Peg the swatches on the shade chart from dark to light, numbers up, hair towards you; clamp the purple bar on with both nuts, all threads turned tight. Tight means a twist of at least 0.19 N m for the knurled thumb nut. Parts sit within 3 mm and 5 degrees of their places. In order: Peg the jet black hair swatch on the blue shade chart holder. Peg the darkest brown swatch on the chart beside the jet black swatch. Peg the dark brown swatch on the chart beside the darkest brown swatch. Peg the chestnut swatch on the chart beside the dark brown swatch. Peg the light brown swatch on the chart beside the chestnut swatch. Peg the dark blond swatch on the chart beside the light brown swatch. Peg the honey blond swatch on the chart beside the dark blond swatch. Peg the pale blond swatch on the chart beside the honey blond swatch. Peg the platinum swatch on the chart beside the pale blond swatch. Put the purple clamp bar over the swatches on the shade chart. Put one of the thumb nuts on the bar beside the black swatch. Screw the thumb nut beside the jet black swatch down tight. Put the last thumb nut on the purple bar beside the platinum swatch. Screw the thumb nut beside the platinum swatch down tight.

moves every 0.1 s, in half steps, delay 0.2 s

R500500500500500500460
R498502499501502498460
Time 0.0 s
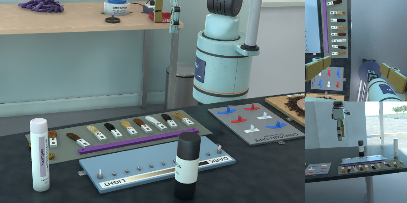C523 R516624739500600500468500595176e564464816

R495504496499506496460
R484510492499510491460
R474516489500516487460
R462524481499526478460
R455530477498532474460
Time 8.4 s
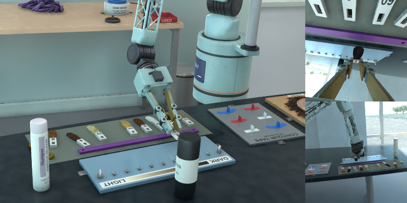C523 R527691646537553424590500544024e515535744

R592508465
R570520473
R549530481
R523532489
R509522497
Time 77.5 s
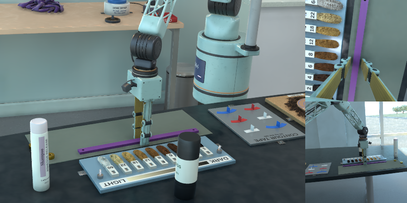C523 R497704651500600500456500590042e533540731

hold
hold
hold
R500500500500500500497
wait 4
R500488500
R500474500
R501450498
R505434491
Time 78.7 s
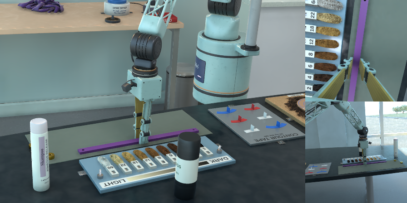C523 R497703651500600500456500590025e533539731

R514438471
R522454446
R530482430
R534496423
R536502419
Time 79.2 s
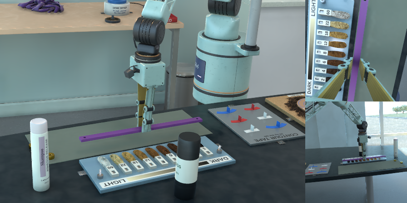C523 R500689645500600500456500590025e537534732

R534502418
R533500420
R533500420
R534504425
R530506430
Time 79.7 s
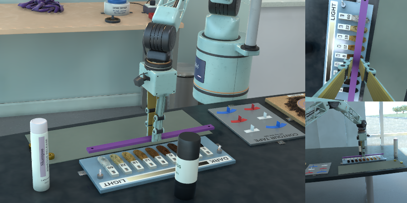C523 R508688624500600502456499590025e543549722

R523514444
R518522460
R510524476
R504520489
hold
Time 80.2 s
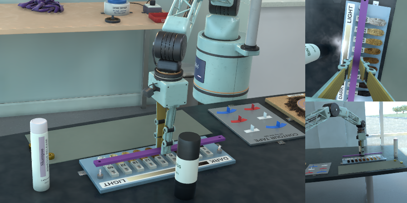C523 R516691608500600502456498590025e548566713

R500502500
hold
hold
R500502500
R498504499
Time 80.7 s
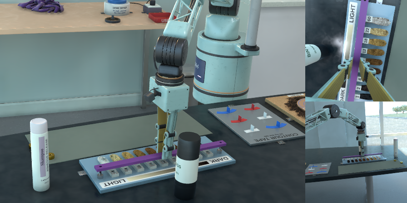C523 R516693606500600500456499590025e548567712

R497508501
R497510501
R500510500
R501510498
R500510500
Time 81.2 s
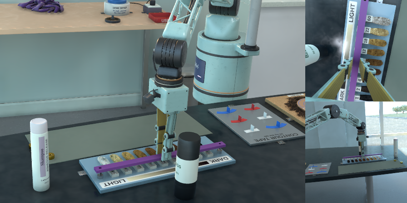C523 R516695607500600500456500590025e548568712

R500510500
R500512500
R500512500
hold
hold
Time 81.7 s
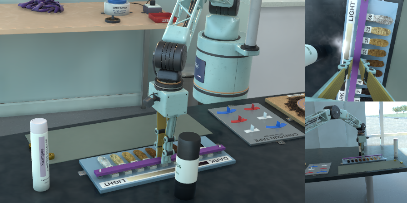C523 R516698606500600500456500590025e548570712

R500502500500500500509
hold
hold
hold
hold
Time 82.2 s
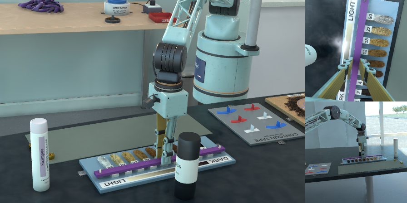C523 R516698606500600500456500590027e547570712

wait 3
R500488500
R497474501
R479454506497498501500
R454450510496494505507
R423464516494488506500
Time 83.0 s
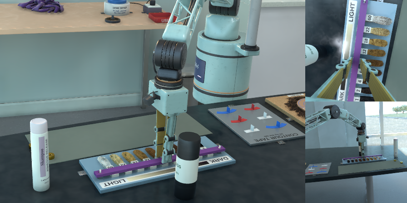C523 R515695607500600500455500589034e548569712

R401488517491484508500
R389500522490484509500
R391500523490484509500
R391498523490482511500
R390498520490482511500
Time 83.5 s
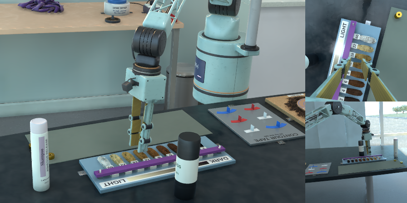C523 R492689611494600493445503583042e538560718

R391498523490484511500
R391500523490484511500
R391500523489484513500
R392500521489484513500
R391500523490484511500
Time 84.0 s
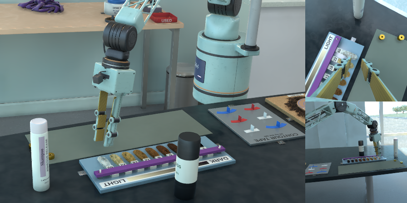C523 R463689617487598482432504573042e524556726

R391500523490484511500
R391500523490484511500
R391500523489484513500
R390500520487484513500
R392500521488482511500
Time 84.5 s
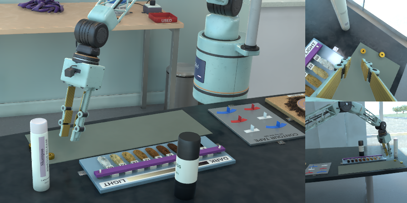C523 R434689623482594472421503561041e510557734

R394504521488482511500
R401510519490484511500
R425528515490490509500
R451542507494494506500
R476538502
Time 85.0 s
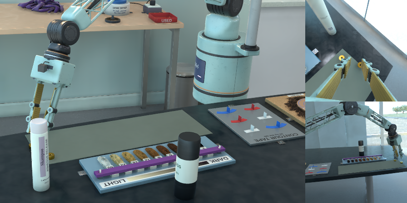C523 R407690629479590461412501548041e494563743

R492526499
R500510500
R502504501
hold
hold
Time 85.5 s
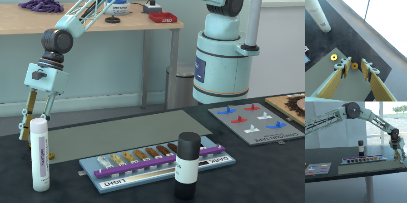C523 R402698629479589459411500546041e490570744

R503510499
R506522500
R504526499
R502522501
R500514500
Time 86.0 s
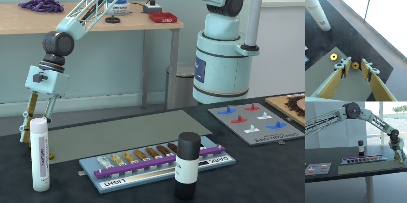C523 R403700629478588459411500546041e490570743

hold
hold
R500498500500500500482
hold
hold
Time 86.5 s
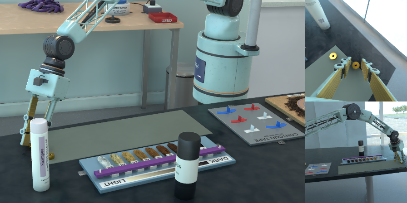C523 R403703629478588459411500546041e490572743

hold
hold
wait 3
R500488500
R502470501
R508442501
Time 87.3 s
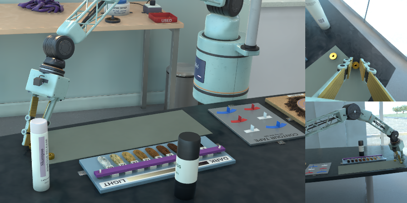C523 R403703629478588459411500546027e490572743

R521424501500498500500
R555430499504488499500
R588452502507476498500
R608478500509470499500
R613486502509470497500
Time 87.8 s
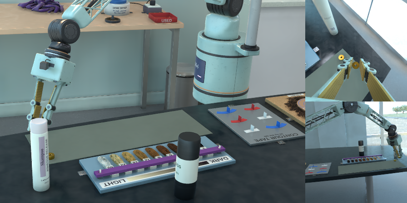C523 R411687629480588458409499541027e494559745

R616492501510472495500
R614496500508472494500
R613494502508470496500
R614496500508470496500
R616496501506470496500
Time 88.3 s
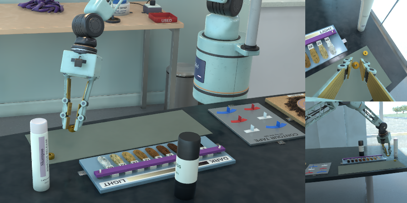C523 R440684630490591459401497517027e506544744

R616498501506470496500
R615498503506470496500
R614498500504470495500
R616500501504470495500
R616502501502470494500
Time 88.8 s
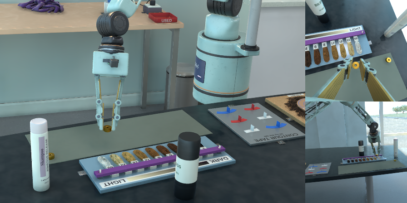C523 R470683630501592461401497491027e518534743

R616500501502470494500
R613500502502470494500
R614504500502470494500
R614504500500470494500
R616504501500470494500
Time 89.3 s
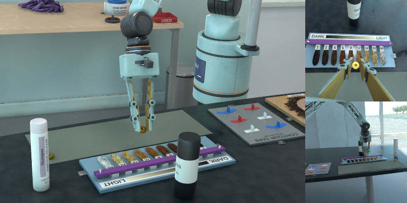C523 R501683630512592464406499465027e530528741

R616504501497470495500
R616506501497470495500
R614506500497470495500
R614506500498470493500
R614508500496470492500
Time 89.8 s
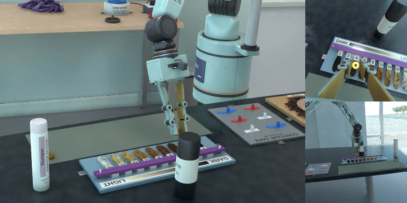C523 R531684631523591467419500442027e541524738

R613510502496470494500
R609512501494472494500
R589520500496478494500
R563528500497484495500
R536530499499490496500
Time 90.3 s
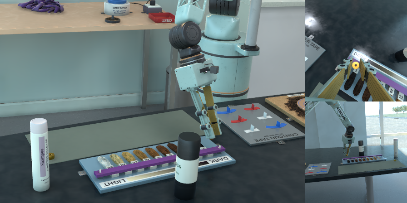C523 R560686631534589471436499423027e553524734

R515524499
R503512499
R500504500
hold
hold
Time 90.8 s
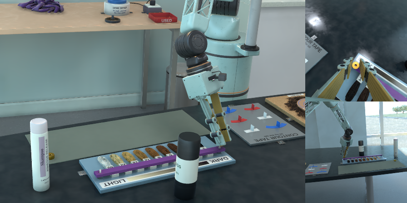C523 R567692631538588472440500420027e556528730

hold
R497504501
R497508501
R497512501
R500512500
R500510500
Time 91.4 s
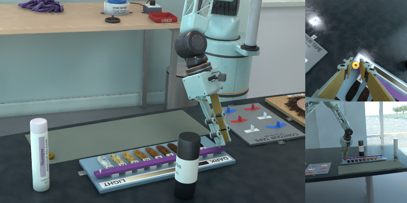C523 R566692631537589472440500420027e556529730

R500508500
R500500500
hold
hold
hold
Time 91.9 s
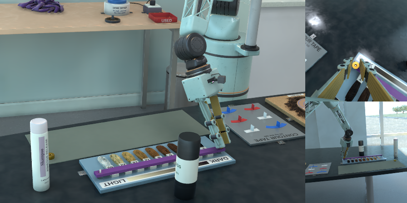C523 R566694631538588472440500420027e555530729

hold
hold
R500502500
R500504500
hold
hold
R500500500
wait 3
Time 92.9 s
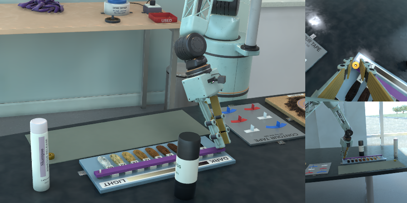C523 R566694631537588472440500420027e555530729

R500500500500500500510
hold
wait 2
R500500500501494503500
R500502500503480505500
R500504500505462510500
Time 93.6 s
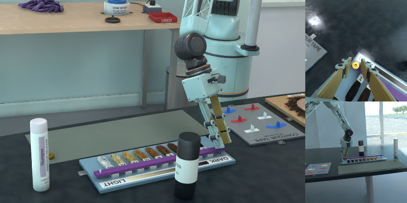C523 R566694631537588472440500420037e555530729

R499504502509444518500
R499500502509432524500
R499500502508428528500
R500502500503428528500
R500500500499428529500
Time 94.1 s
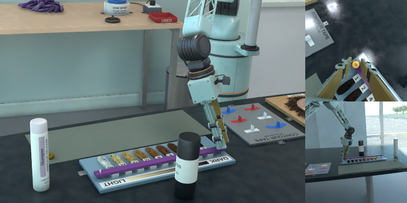C523 R566694631534594491476499403037e559536724

R499500502495428528500
R500500500491428527500
R500502500489428526500
R500500500489428520500
R500500500491426514500
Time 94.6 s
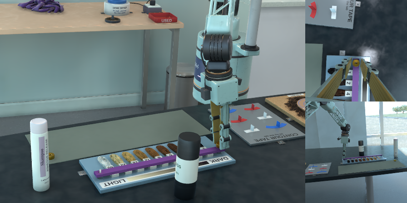C523 R566694632511599504541499409037e570538721

R500500500496428507500
R502502501497434503500
R501502498500448500500
R500500500500464500500
R501502498500484500500
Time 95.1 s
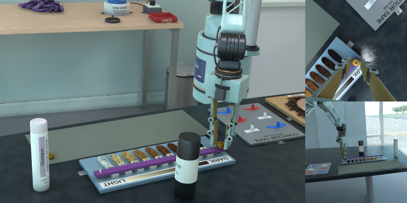C523 R566695632500600500588500453037e576534722

hold
R500500500
hold
R500500500500500500486
R500500500
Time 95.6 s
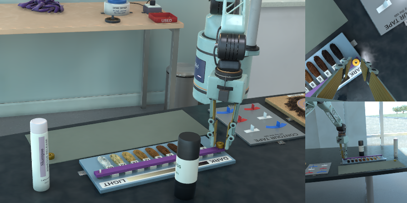C523 R566695631500600500595500468037e576535722

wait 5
R500502500
hold
hold
R500502500500534500500
R500502500502568501500
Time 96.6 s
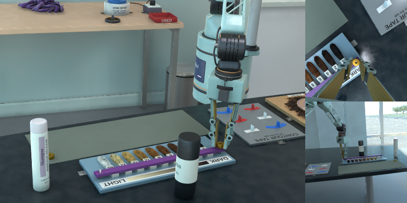C523 R566695631500600500595500468027e576535722

R500502500500580500500
R502502501500580500500
R501502503500582500500
R500502500500582500500
R499502502500580500500
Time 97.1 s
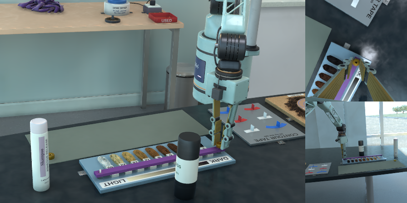C523 R566695632500600500565500424026e576535722

R500502500500580500500
R500502500501580498500
R500502500501580498500
R500502500500582500500
R502502501499582502500
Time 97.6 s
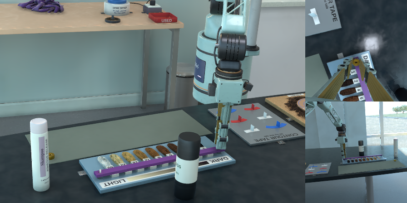C523 R566695632500600500496500400026e576535722

R502502501500580500500
R500502500501582498500
R500502500501582498500
R500502500500582500500
R500502500500580500500
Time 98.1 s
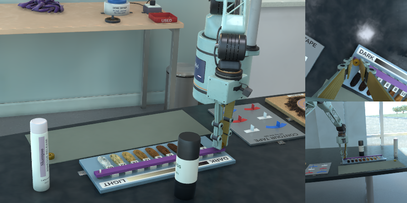C523 R566695632500600500428500430026e576535722

R500500500500580500500
R500500500500580500500
R500500500500580500500
R500500500500582500500
R500500500500582500500
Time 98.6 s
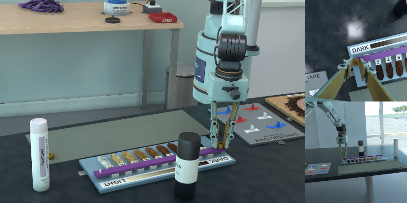C523 R566695632500600500400500498026e576535722

R500500500500580500500
R500500500500580500500
R500500500500580500500
R500500500500582500500
R500500500500582500500
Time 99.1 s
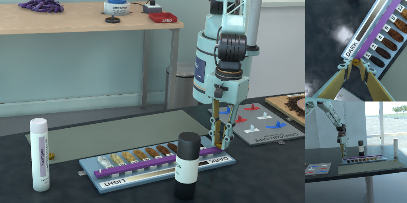C523 R566695632500600500426500567026e576535722

R500500500500580500500
R500500500500582500500
R500500500500582500500
R500500500500580500500
R500500500500580500500
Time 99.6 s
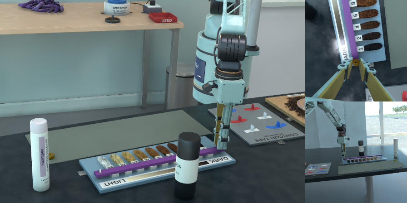C523 R566695632500600500493500600026e576535721

R499500502500582500500
R499500502500580500500
R499500502500580500500
R500500500500582500500
R500500500500582500500
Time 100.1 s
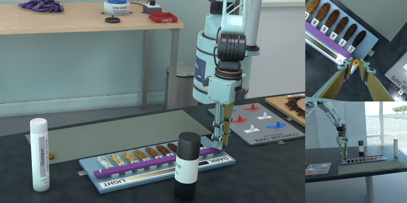C523 R566695632500600500563500578026e576535722

R499500502500580500500
R499500502500574500500
R499500502500548500500
hold
R500500500502502501500
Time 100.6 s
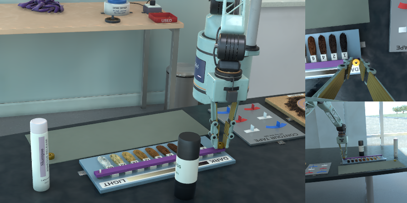C523 R566695632500600500599500515026e576535722

hold
hold
R499500502498498499510
R499500502498492499507
R499500502500464500500
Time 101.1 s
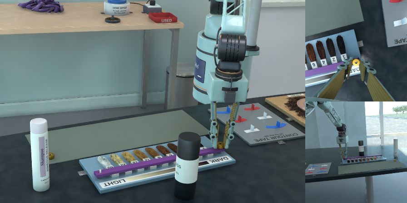C523 R566695631500600501600500507026e576535721

R500500500502434501500
R501500498500418500500
R500500500500416500500
R499500502500418500500
R500500500500418500500
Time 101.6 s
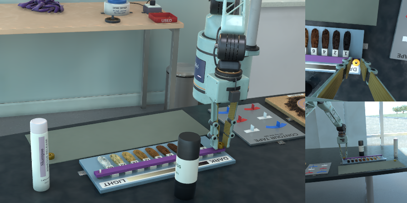C523 R566695632500600500589500546034e576535722

R500500500500418500500
R500500500500418500500
R500500500500418500500
R500500500500418500500
R500500500500420500500
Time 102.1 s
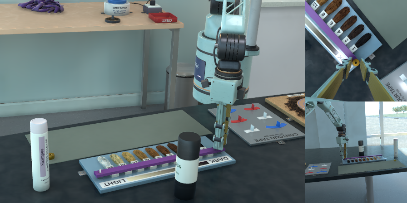C523 R566695632500600500532500595034e576535722

R500500500500420500500
R500500500500418500500
R500500500500418500500
R500500500500418500500
R500500500500420500500
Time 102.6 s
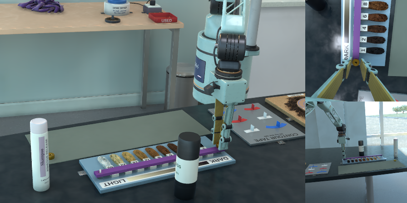C523 R566695632500600500458500591034e576535722

R500500500500420500500
R500500500500418500500
R500500500500418500500
R500500500500418500500
R501500498500418500500
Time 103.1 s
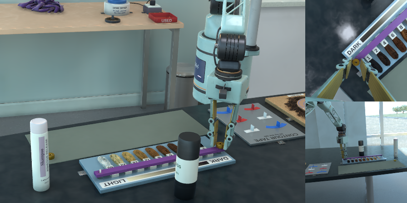C523 R566695632500600500407500536034e576535722

R500500500500418500500
R500500500500420500500
R500500500500420500500
R500500500500418500500
R500500500500418500500
